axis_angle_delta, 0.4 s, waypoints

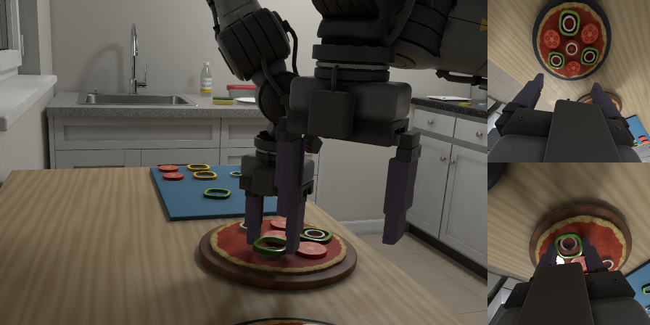R 303 36 909, 0 -1 -100, 70 -71 0, 52. L 333 279 1034, 0 0 -100, 64 -77 0, 94. Base. Camera 543 667 1180, -28 -93 -23, -96 28 4

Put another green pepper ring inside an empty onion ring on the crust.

right position: 0.0 -0.1 -1.1; rotation: 0.82 0.25 -0.51 0.7; gripper: 6.7
left position: 0.0 0.0 0.0
base: 0.0 0.0 0.0
